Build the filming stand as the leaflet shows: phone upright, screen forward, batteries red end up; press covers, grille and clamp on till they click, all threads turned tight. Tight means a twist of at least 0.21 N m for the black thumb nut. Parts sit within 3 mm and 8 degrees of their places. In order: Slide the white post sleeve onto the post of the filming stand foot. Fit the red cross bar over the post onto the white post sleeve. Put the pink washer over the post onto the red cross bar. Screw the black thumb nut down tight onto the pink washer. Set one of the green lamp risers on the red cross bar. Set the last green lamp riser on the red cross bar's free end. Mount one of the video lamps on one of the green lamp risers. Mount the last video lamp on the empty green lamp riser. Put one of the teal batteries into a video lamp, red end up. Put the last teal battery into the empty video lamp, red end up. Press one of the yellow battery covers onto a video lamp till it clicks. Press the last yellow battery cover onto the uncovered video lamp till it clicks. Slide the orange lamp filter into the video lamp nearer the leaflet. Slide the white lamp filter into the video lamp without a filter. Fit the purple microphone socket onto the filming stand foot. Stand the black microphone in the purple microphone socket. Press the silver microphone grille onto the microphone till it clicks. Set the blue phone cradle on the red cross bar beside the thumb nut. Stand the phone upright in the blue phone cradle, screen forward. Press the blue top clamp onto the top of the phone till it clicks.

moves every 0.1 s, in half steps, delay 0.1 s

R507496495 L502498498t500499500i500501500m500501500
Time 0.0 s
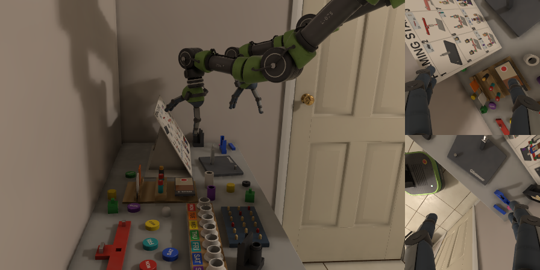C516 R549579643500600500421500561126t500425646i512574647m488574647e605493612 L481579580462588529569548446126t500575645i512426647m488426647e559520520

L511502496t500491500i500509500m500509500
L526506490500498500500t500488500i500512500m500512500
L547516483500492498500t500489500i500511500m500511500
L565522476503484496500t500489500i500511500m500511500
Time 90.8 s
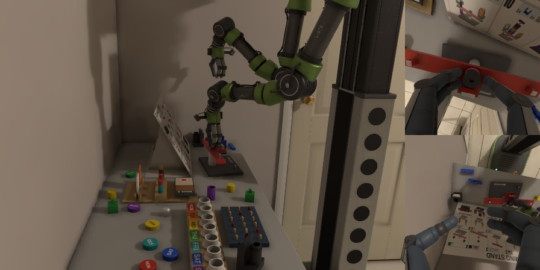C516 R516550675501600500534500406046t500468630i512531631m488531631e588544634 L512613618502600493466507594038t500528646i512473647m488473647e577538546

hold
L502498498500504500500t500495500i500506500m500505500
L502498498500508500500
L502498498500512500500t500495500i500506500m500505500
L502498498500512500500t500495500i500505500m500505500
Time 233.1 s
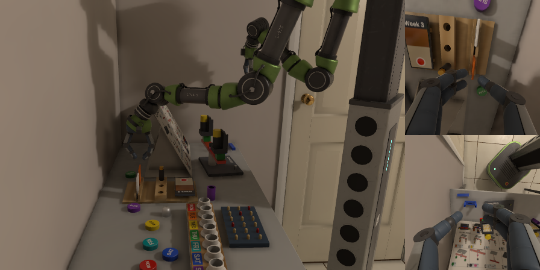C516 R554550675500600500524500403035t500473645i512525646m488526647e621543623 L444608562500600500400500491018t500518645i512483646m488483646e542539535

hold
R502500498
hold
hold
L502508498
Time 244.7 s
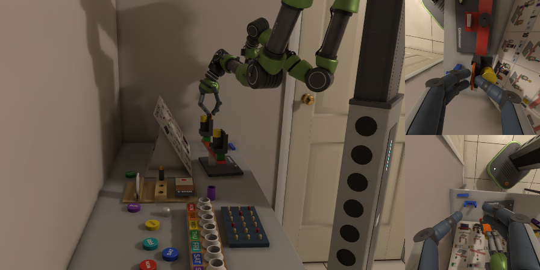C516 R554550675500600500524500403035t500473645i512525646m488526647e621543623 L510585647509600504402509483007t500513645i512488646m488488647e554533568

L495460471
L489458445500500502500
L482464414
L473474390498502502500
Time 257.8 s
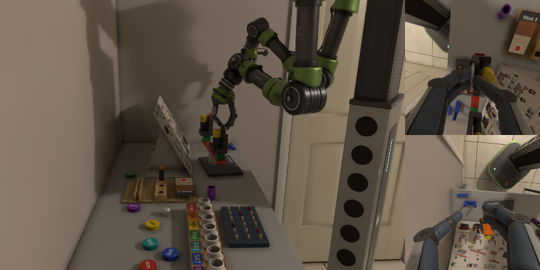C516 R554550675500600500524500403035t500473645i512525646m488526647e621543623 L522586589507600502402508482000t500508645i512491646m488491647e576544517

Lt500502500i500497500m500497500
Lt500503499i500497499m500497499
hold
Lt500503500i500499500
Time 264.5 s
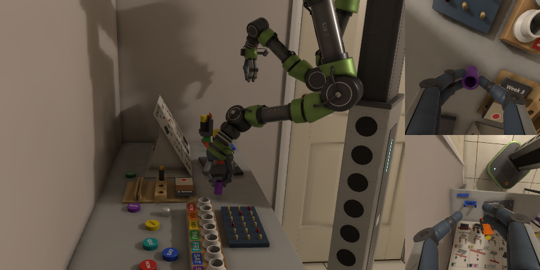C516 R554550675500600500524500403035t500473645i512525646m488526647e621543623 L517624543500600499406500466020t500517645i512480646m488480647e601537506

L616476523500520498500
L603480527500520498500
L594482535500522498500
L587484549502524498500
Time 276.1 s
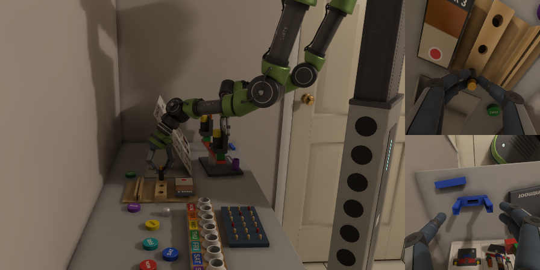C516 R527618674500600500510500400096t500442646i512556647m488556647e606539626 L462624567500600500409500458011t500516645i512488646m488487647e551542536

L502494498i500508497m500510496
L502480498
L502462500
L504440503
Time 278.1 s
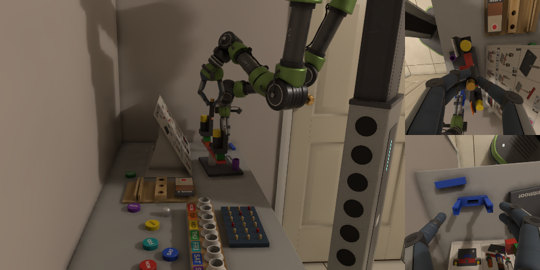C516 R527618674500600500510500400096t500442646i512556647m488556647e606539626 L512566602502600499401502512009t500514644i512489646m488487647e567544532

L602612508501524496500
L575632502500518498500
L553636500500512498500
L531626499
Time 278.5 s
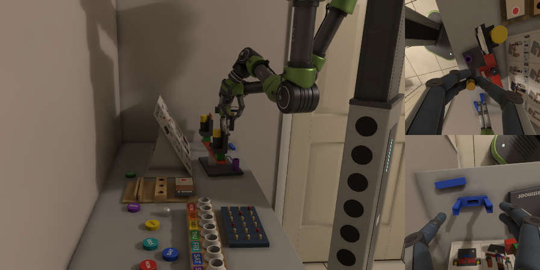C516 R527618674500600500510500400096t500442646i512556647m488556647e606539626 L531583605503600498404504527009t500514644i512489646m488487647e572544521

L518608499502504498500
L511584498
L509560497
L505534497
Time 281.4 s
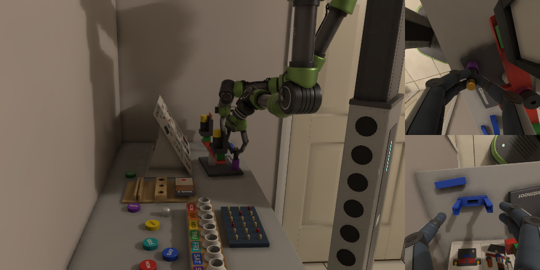C516 R527618674500600500510500400096t500442646i512556647m488556647e606539626 L536616604503600499405503530009t500515645i512489646m488487647e573544517

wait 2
Lt500493498i500506498m500507498
Lt500498499i500502499m500503499
Lt500501500i500499500m500499500
L502498500t500502500i500498500m500498500
Lt500503500i500497500m500497500
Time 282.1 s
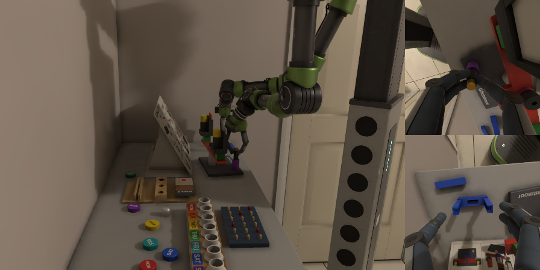C516 R527618674500600500510500400096t500442646i512556647m488556647e606539626 L536617604503600499405503530012t500516645i512488646m488486647e573544517

Lt500504500i500496500m500496500
L500498498t500512500i500486500m500487500
Lt500511500i500486500m500487500
hold
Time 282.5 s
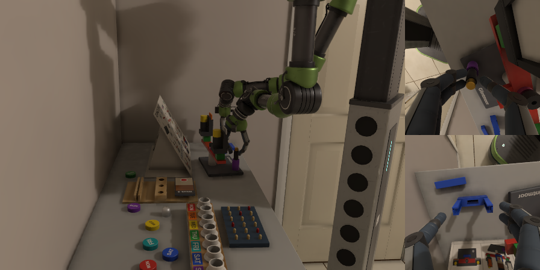C516 R527618674500600500510500400096t500442646i512556647m488556647e606539626 L536616604503600499405503530028t500524645i512479646m488478647e573544517

hold
hold
Lt500501500
L502496500
L502484500
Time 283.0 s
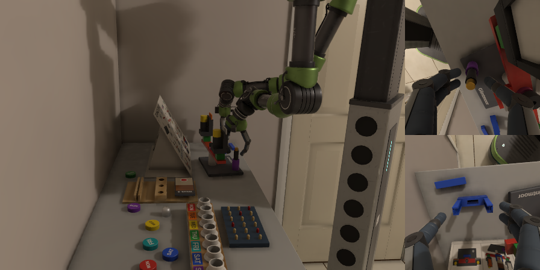C516 R527618674500600500510500400096t500442646i512556647m488556647e606539626 L536616604503600499405503530041t500530645i512472646m488471647e573544517

L502468500
L502446498
L501426496
L497404493500498500500
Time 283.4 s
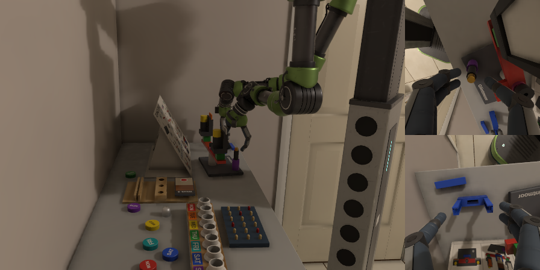C516 R527618674500600500510500400096t500442646i512556647m488556647e606539626 L536610604503600500405503530042t500530645i512471646m488471647e573544517

L492386487500496500500
L486374473498490500500
L476370460498484500500
L461380439498476500500
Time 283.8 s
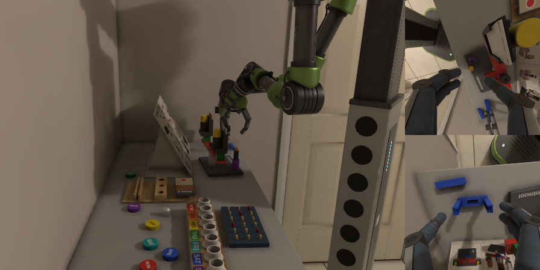C516 R527618674500600500510500400096t500442646i512556647m488556647e606539626 L534590602503600500404503527042t500530645i512471646m488471647e574544515

L448396419500470502500
L435426398500464502500
L425454387500458502500
L421486378498454502500
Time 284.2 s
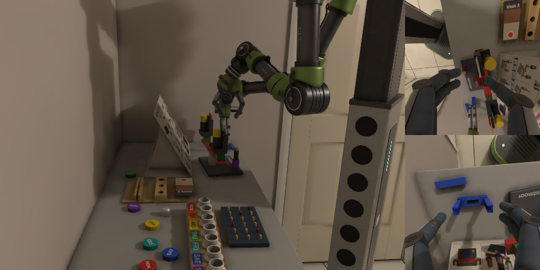C516 R527618674500600500510500400096t500442646i512556647m488556647e606539626 L524573587503600501400503509042t500530645i512471646m488471647e577543513

L419508375498454502500
L421528378497454504500
L420542380497454504500
L424554382497454504500
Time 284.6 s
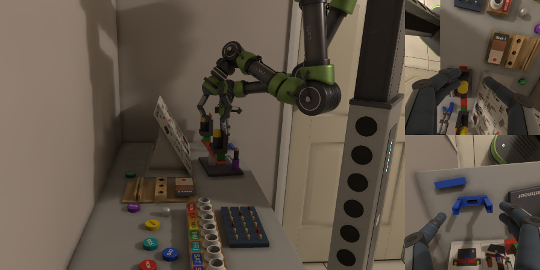C516 R527618674500600500510500400096t500442646i512556647m488556647e606539626 L510574566502600501402503481042t500530645i512471646m488471647e585542511

L426562385498456502500
L427570387498458502500
L427576389497460504500
L430582393497460504500
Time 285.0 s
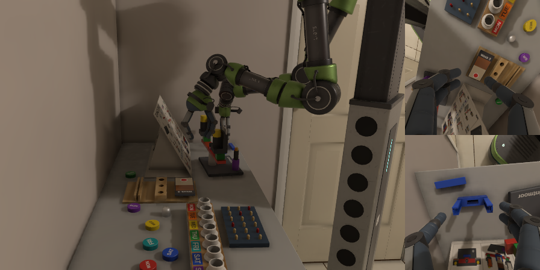C516 R527618674500600500510500400096t500442646i512556647m488556647e606539626 L496585547502600501410502456042t500530645i512471646m488471647e589542517

L432588396497460504500
L433592398497462504500
L437596401498464502500
L442598410498466502500
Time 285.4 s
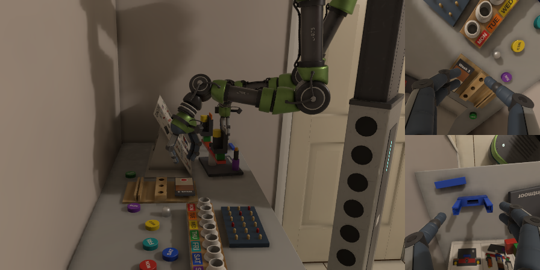C516 R527618674500600500510500400096t500442646i512556647m488556647e606539626 L484600529501600501423501436042t500530645i512471646m488471647e583543523

L448596421498470502500
L460590435498476502500
L470580450498482502500
L481566467498488502500
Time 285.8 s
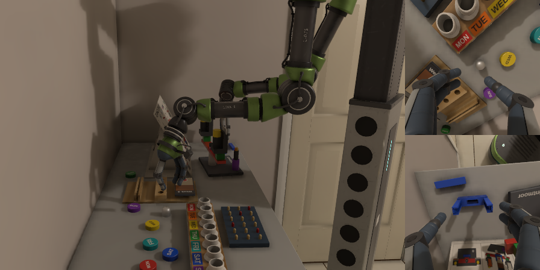C516 R527618674500600500510500400096t500442646i512556647m488556647e606539626 L475617515501600501435501424042t500530645i512471646m488471647e572544526

L489550482498492502500
L497530491
hold
L502502498
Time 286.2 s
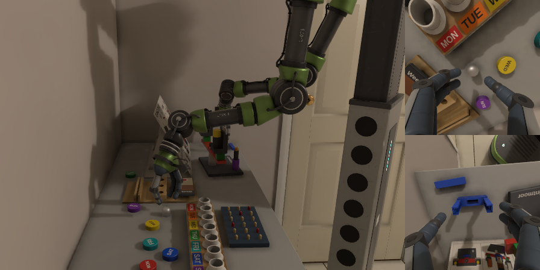C516 R527618674500600500510500400096t500442646i512556647m488556647e606539626 L473625512500600500439500421042t500530645i512471646m488471647e566544526

hold
hold
L502508500
L502518500
L502530500
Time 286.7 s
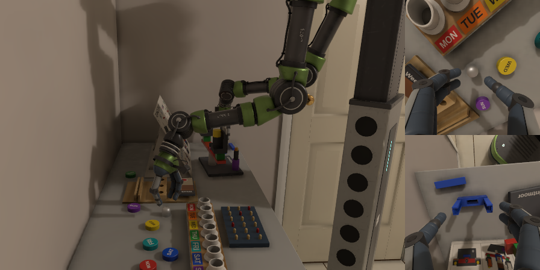C516 R527618674500600500510500400096t500442646i512556647m488556647e606539626 L473626512500600499439500421042t500530645i512471646m488471647e566544526

L502536500
L502540498
L502538498
L502532498
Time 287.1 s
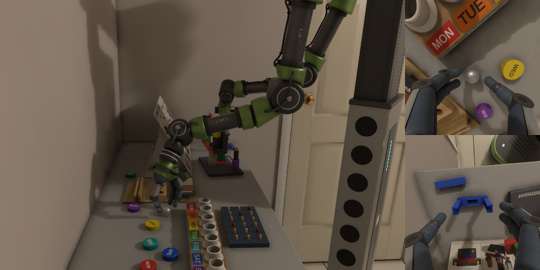C516 R527618674500600500510500400096t500442646i512556647m488556647e606539626 L473633512500600499439500421042t500530645i512471646m488471647e564544526

L502522500
L502512500502500502500
hold
hold
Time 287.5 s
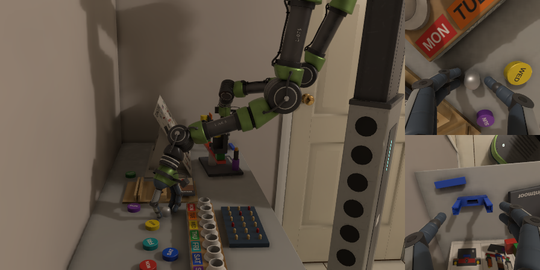C516 R527618674500600500510500400096t500442646i512556647m488556647e606539626 L473637512500600500439500421042t500530645i512471646m488471647e562544526

L502498500500500500500
hold
Lt500496500i500504500m500505499
hold
Lt500496500i500505500m500505500
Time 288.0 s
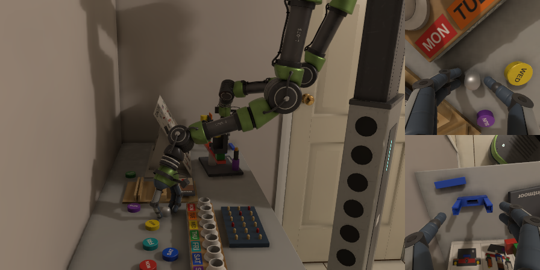C516 R527618674500600500510500400096t500442646i512556647m488556647e606539626 L473637512500600500439500421038t500528645i512473646m488473646e562544526

Lt500496500i500504500m500504500
Lt500496500i500504500m500504500
Lt500496500i500504500m500505500
Lt500496500i500504500m500504500
Lt500496500i500504500m500504500
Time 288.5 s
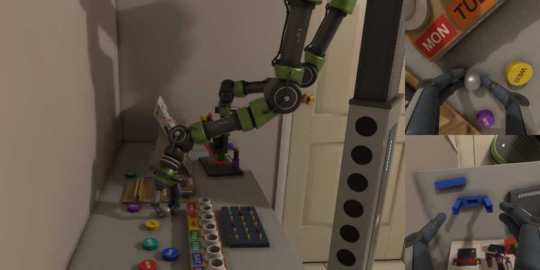C516 R527618674500600500510500400096t500442646i512556647m488556647e606539626 L473637512500600500439500421027t500523645i512479646m488479646e562544526

Lt500496500i500504500m500505500
Lt500501500i500504500m500499500
Lt500499500i500499500m500501500
Lt500485494i500510496m500511496
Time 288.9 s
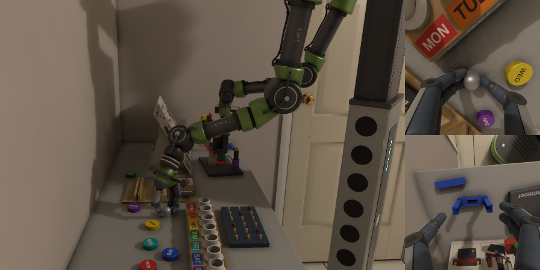C516 R527618674500600500510500400096t500442646i512556647m488556647e606539626 L473637512500600500439500421022t500521646i512482647m488481647e562544526

Lt500472486i500520491m500522491
Lt500473486i500521491
L502496500t500476488m500522490
L502484500i500522491m500523490
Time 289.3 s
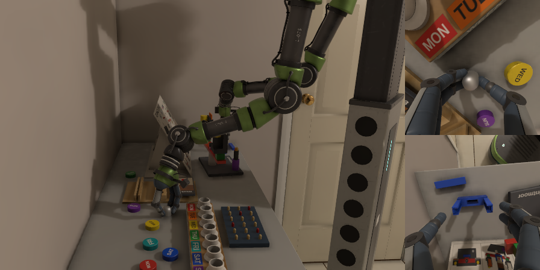C516 R527618674500600500510500400096t500442646i512556647m488556647e606539626 L473637512500600500439500421017t500516643i512483646m488482646e562544526

L506468503500502500500t500476489m500524490
L510448512500504500500t500476488i500523490
L517432523500508500500t500475488m500525489
L528416539500514500500t500474487i500524489
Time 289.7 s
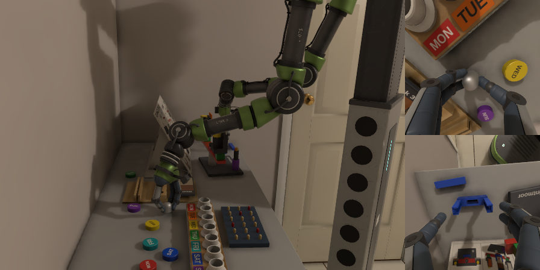C516 R527618674500600500510500400096t500442646i512556647m488556647e606539626 L473632512500600500438500422017t500516643i512483646m488482646e564544526

L540404553500520500500t500472485i500526488m500527487
L550398569500526500500t500469483i500528487m500529486
L556396578502530498500t500468482i500529486m500530485
L561396585502532498500
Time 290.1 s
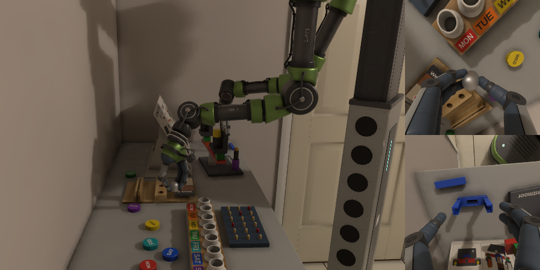C516 R527618674500600500510500400096t500442646i512556647m488556647e606539626 L479617521500600500430499429016t500516643i512483646m488482646e576544525

L564398589502534498500
L566402594500536498500
L567408596500538498500
L569412598502538498500
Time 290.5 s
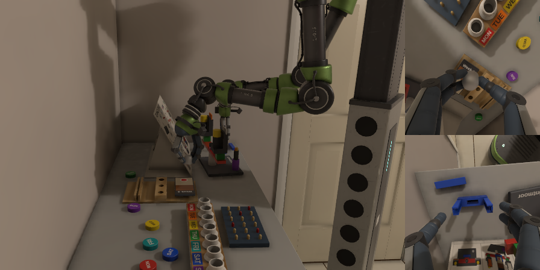C516 R527618674500600500510500400096t500442646i512556647m488556647e606539626 L490599536500600500417500444016t500516643i512483646m488483646e587543521

L571416601502538498500
L574422605502540498500
L576426608500540498500
L577434610501542496500
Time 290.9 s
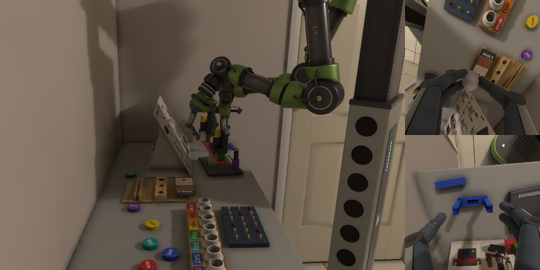C516 R527618674500600500510500400096t500442646i512556647m488556647e606539626 L502584554500600500406500465016t500516643i512483646m488483646e589542513

L579442614503542496500
L582454617503544496500
L584468621502546498500
L584494621500546498500t500469483i500530485
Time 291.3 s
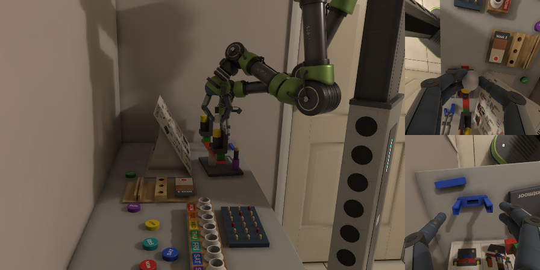C516 R527618674500600500510500400096t500442646i512556647m488556647e606539626 L515573574501600500400501490016t500516643i512483646m488483646e583542510

L582520619500544498500
L574556607501540496500
L562586591503534496500
L548608569502526498500
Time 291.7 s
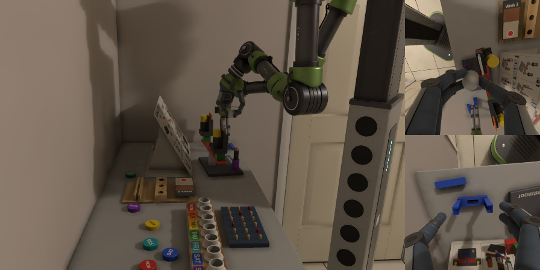C516 R527618674500600500510500400096t500442646i512556647m488556647e606539626 L529575594501600499401502517016t500516643i512483646m488483646e575543514

L533616546502518498500
L520610528
L512598514
L507576507502502500500
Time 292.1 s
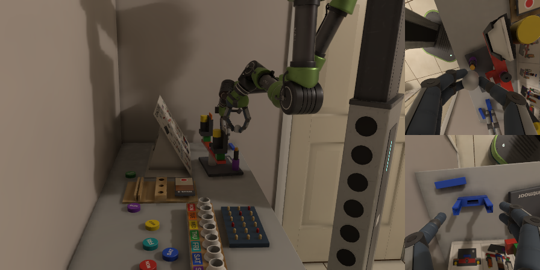C516 R527618674500600500510500400096t500442646i512556647m488556647e606539626 L536594604502600499404503529016t500516643i512483646m488483646e573544516

L504556503
L502532500
hold
Lm500530484
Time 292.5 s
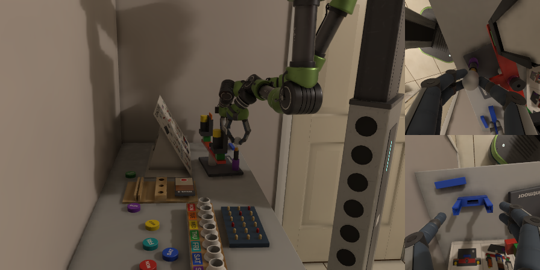C516 R527618674500600500510500400096t500442646i512556647m488556647e606539626 L536606605502600499405503530016t500516643i512483646m488483646e573544516

hold
hold
L500500500500500498500
L498504500503500496500
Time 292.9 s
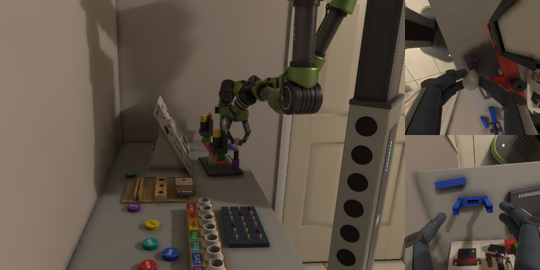C516 R527618674500600500510500400096t500442646i512556647m488556647e606539626 L536606605502600499405502530016t500516643i512483646m488483646e573544516

L496506499503500494500
L496508497503500492500
L498508498
L498510498503500496500
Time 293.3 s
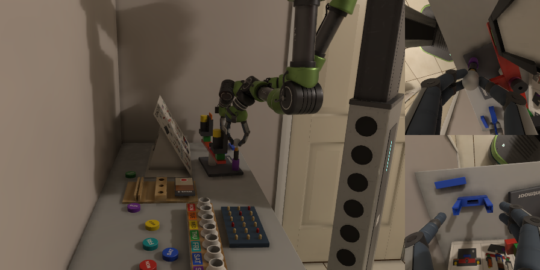C516 R527618674500600500510500400096t500442646i512556647m488556647e606539626 L536607605506600501405505530016t500516643i512483646m488483646e573544516

L500510498
L502510500
L502510500
L502510500
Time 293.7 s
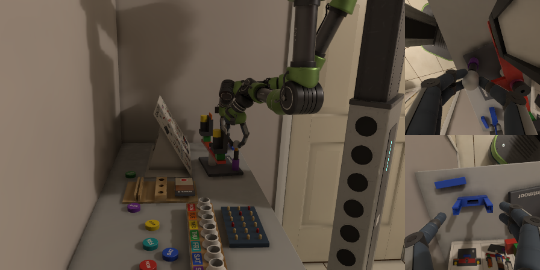C516 R527618674500600500510500400096t500442646i512556647m488556647e606539626 L535609605507600502405507530016t500516643i512483646m488483646e573544516

L502510498
L502510498
L502512498
L502512500t500470484i500530484m500530484
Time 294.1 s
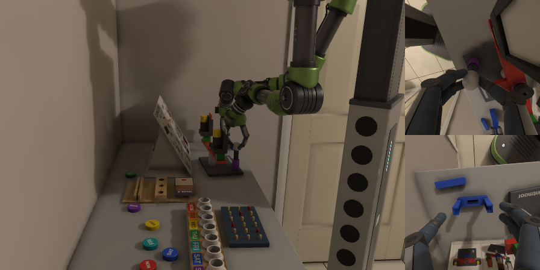C516 R527618674500600500510500400096t500442646i512556647m488556647e606539626 L536611605507600502405506530016t500516643i512483646m488483646e573544516

L500508500
hold
hold
L502504498
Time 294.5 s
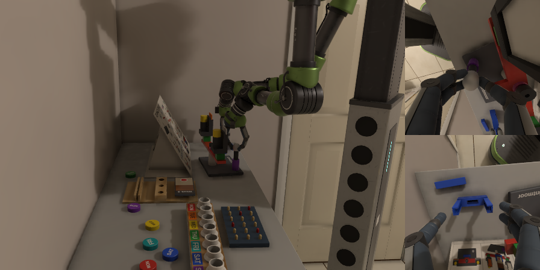C516 R527618674500600500510500400096t500442646i512556647m488556647e606539626 L535612605507600502405506530016t500517643i512483645m488483646e573544517

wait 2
L502506498
L502510498
L501514496
L501518496
L503524496
L503526496t500467480i500527487m500528487
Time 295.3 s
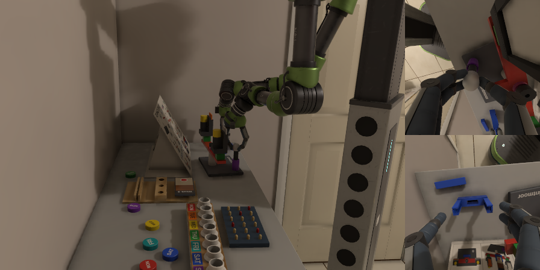C516 R527618674500600500510500400096t500442646i512556647m488556647e606539626 L535612605507600502405506530016t500517643i512484645m488484645e573544517

L503526494
hold
L503514494
L503506494
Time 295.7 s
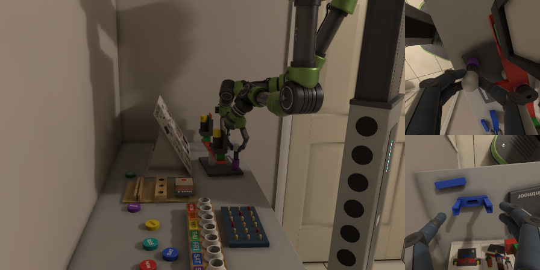C516 R527618674500600500510500400096t500442646i512556647m488556647e606539627 L535613605507600502405506530015t500515642i512482645m488483645e573544517

L503502494
L501500494
L503500496
L503500496
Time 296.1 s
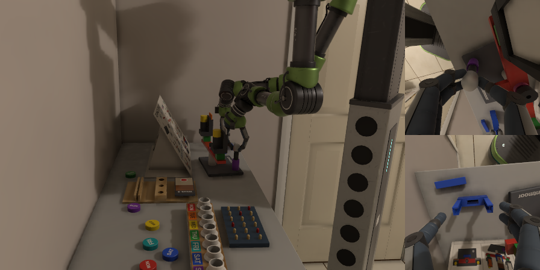C516 R527618674500600500510500400096t500442646i512556647m488556647e606539627 L535613605507600502405507530015t500515642i512481645m488483646e573544517

hold
hold
R502510498500502500500
R502520498
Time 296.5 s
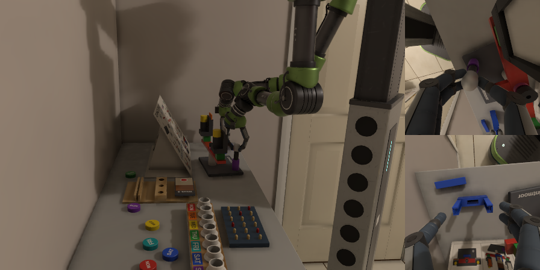C516 R527618674500600500510500400096t500442646i512556647m488556647e606539626 L536613605507600502405507530015t500515642i512481645m488483646e573544517

R502534498
R504544499500502500500
R504552499 Lt500470483
R502556500
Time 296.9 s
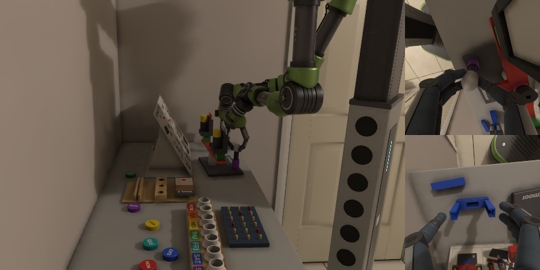C516 R527623674500600500509500400096t500442646i512556647m488556647e604538627 L536613605507600502405506530015t500515642i512481645m488483646e573544517

R500554500
R502548498
R502536498
R502526498
